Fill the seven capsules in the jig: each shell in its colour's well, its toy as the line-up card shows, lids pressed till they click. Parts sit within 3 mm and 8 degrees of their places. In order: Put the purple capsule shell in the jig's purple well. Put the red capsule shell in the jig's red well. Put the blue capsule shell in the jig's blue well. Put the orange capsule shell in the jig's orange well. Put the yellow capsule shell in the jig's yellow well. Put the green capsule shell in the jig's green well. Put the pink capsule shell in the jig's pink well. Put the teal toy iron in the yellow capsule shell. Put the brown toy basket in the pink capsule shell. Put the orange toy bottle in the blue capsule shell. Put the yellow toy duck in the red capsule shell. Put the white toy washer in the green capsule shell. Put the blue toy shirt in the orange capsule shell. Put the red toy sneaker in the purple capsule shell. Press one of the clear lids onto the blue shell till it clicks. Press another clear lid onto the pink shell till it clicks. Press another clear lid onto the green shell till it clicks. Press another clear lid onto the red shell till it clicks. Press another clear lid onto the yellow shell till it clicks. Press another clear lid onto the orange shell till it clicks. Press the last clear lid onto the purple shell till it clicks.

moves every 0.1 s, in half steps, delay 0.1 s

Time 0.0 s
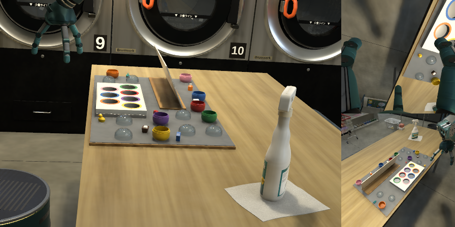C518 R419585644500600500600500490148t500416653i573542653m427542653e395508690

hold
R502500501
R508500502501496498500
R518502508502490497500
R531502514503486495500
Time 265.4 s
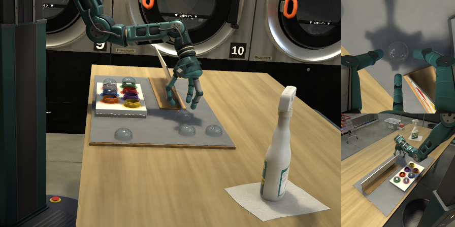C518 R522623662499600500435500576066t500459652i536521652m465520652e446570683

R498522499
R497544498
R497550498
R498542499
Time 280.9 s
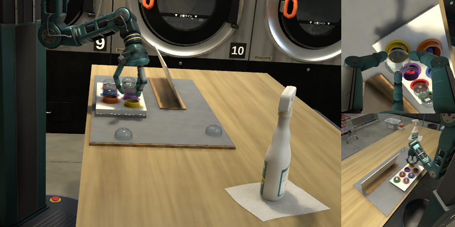C518 R477617663500600500440500580048t500468652i528516652m472516652e404579688

R501528503
R502534501
R502530501
R499516502
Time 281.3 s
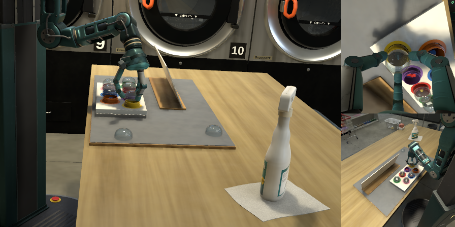C518 R477622664500600500440500580048t500468652i528516652m472516652e403579689

R499506502
hold
hold
hold
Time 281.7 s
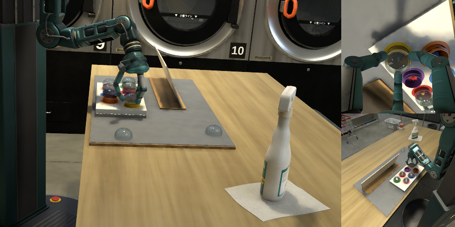C518 R477624664500600500440500580048t500467652i528516652m472516652e403579689

hold
R500504500t500515495i482488492m518490492
R500506500t500523491i472483486m528484486
R500510500t500524491i471482485m529484485
R500512500i471482485
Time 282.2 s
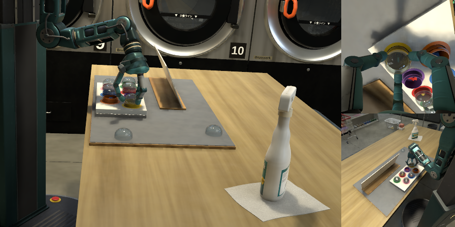C518 R477624664500600500440500580048t500467652i527516652m472516652e403579689

R500516500i472482485
R500520500t500524490i472482485
R500522500
R500522500
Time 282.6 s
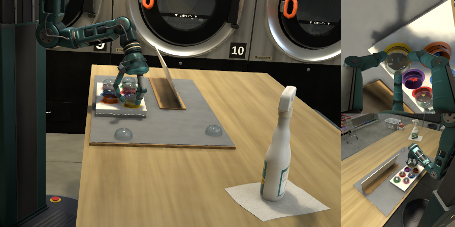C518 R477624664501600500440501580047t500467652i527516652m472516651e403579689

R499522502
R499520502
R499512502
R499502502
R502496501
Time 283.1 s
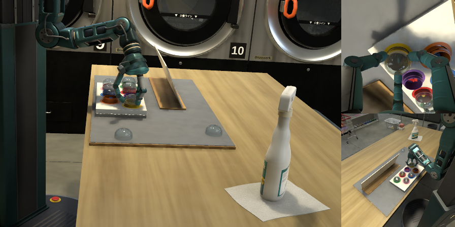C518 R477625664501600500440501580047t500467652i527516651m472516651e402579689

R502490501
hold
R499494502
hold
